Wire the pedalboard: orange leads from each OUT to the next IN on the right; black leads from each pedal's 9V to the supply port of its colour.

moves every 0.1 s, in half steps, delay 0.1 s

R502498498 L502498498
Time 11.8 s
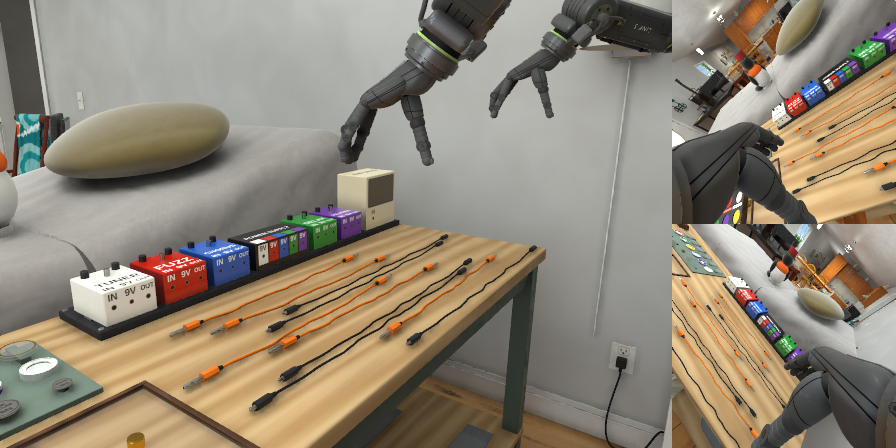C514 R591510492500600500408500540080t513490603i518589604m503590605r489590602l476588586e684479503 L520521407500600500592500460081t513510603i518411604m503410605r489410602l476412586e548465322

Lm500501500
Li498500500m500516499r500509501l500502501
Li497500500m500537488r500536496l502520506
Li496500500m501548468r502554473l505545497
L500500496i497500500m502537463r502546457l506552474
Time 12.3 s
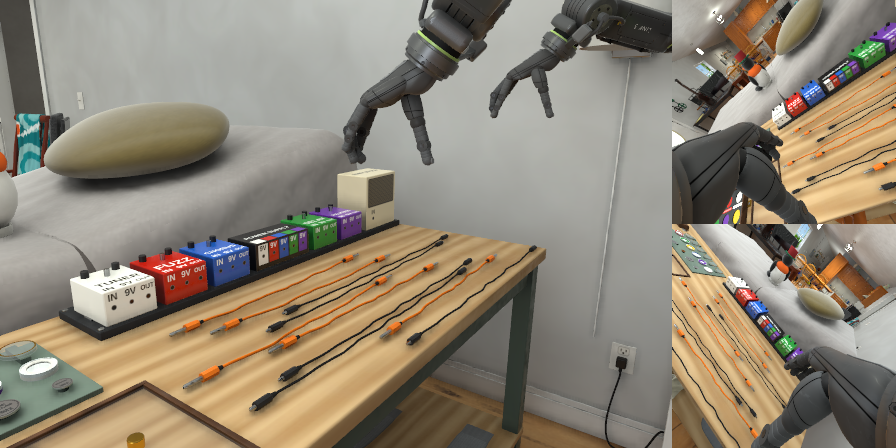C514 R591510492500600500408500540080t513490603i518589604m503590605r489590602l476588586e684479503 L521521407500600500592500460074t513510603i516411604m503436600r489432602l477423590e548465322

Li498500500m502517472r502522461l504535460
Lr501504479
Lm500502494l500501486
Lm500501496r500500498l501500498
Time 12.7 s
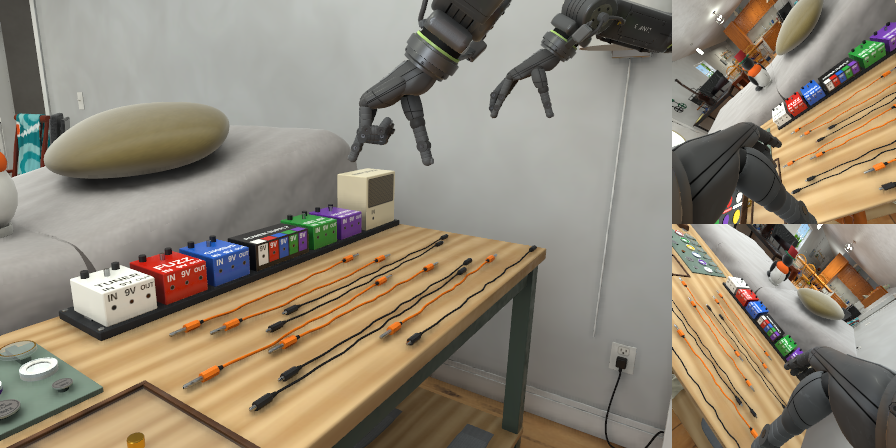C514 R591510492500600500408500540080t513490603i518589604m503590605r489590602l476588586e684479503 L520521407500600500592500460061t513511603i513411604m505463567r491467560l482468555e548465322

Rm500499500 L502498498r500500496l500500498
Ri498500500m500484499r500491501l500498501 Lr500499497
Ri496500500m500463488r500464495l502480506 Lr500500498
Ri496500500m501452468r502446473l505455497
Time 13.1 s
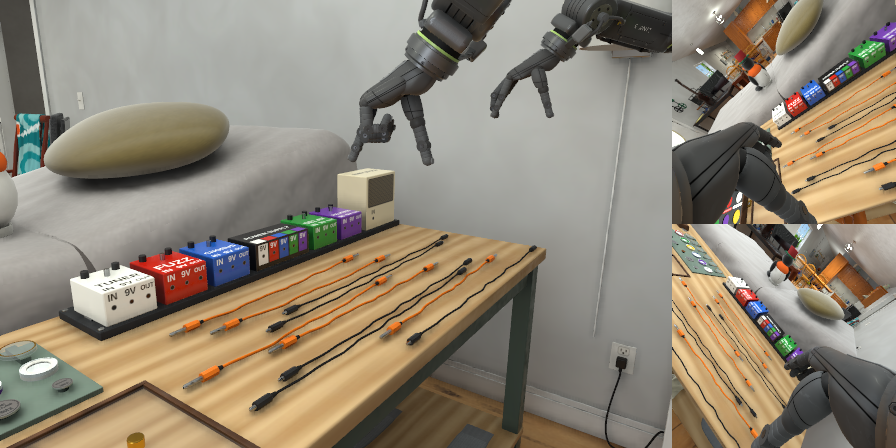C514 R591510492500600500408500540080t513490603i517589604m503581605r489585603l476586587e684479503 L520521407500600500592500460061t513511603i513411604m505464563r492466556l482468551e548465322

Ri497500500m502463463r502455456l506448474
Rm502483472l504465460
hold
Rm500498494l500499486
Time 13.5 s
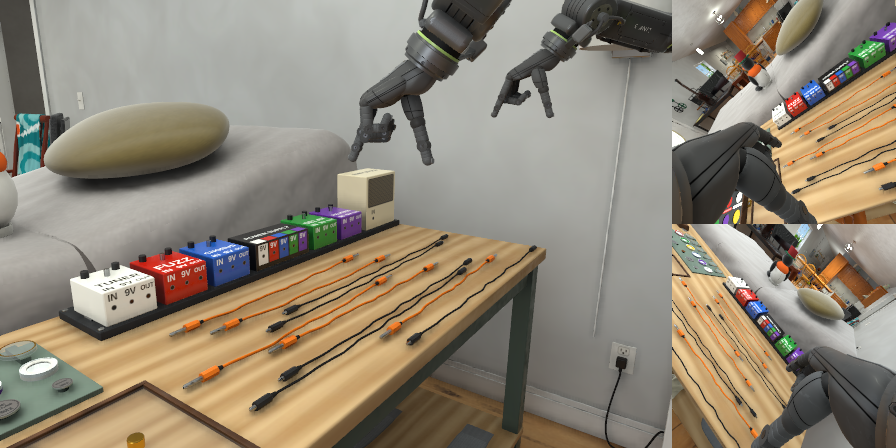C514 R591510492500600500408500540061t513490603i513589604m505537568r491533561l482532559e684479503 L521521407500600500592500460061t513511603i513411604m505464563r492467556l482468551e548465322

Rm500499496r500500498l501500498
R500502496r500500498l501500498 L502504498
R500514496e498512500 L502514498e500516502
R500530496r500500498e498528500 L502530496e500532500
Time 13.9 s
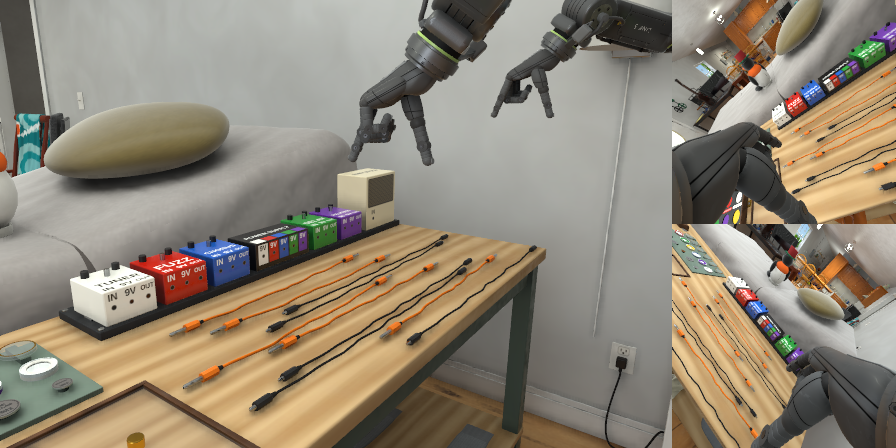C514 R591510492500600500408500540060t513489603i513589604m505536563r491533558l483532552e684479503 L521521407500600500592500460061t513511603i513411604m505464563r492467556l482468551e548465322

R502546498l500500499e498548500 L500546496e500550500
R502560498e498558500 L500560496e498560500
R502566498r500500499e500558500 L500566498e498564502
R502566498e500558500 L502566498e498562502
